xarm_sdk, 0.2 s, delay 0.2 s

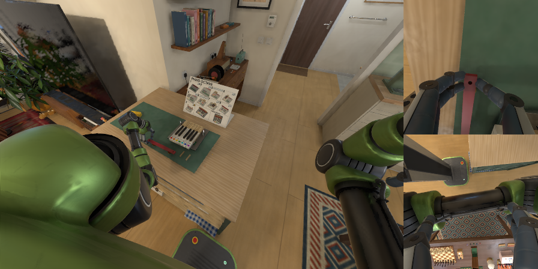R 270 -205 1447, 0 0 -100, 100 0 0, 126, tips 0 -75 146, 12 74 147, -12 74 147. L 440 658 935, -6 -6 -100, 100 2 -6, 16, tips 0 16 144, 12 -17 146, -12 -17 146. Base. Head 30 48. Camera 103 42 1663, 58 33 -75, 50 -87 0
right.set_servo_cartesian([270.5, -205.5, 1447.0, -179.9, 0.1, 90.0])
right.set_gripper_position(850)
right.move_thumb(0.0, -74.8, 145.6)
right.move_index(11.5, 73.6, 146.7)
right.move_middle(-11.5, 73.6, 146.7)
left.set_servo_cartesian([439.8, 657.7, 935.2, -176.4, 3.5, 91.6])
left.set_gripper_position(107)
left.move_thumb(0.0, 16.0, 144.0)
left.move_index(11.5, -16.9, 146.1)
left.move_middle(-11.5, -17.0, 146.1)
base.move(0.0, 0.0, 0.0)
head.move(29.9, 48.0)

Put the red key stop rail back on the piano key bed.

right.set_servo_cartesian([270.3, -205.9, 1447.0, -179.9, 0.0, 90.0])
left.set_servo_cartesian([471.5, 645.5, 979.0, -176.5, 3.7, 91.6])
left.set_gripper_position(7)
left.move_thumb(0.0, -6.3, 133.5)
left.move_index(11.5, 1.4, 138.7)
left.move_middle(-11.5, 1.4, 138.5)
base.move(-0.1, 0.1, 0.0)
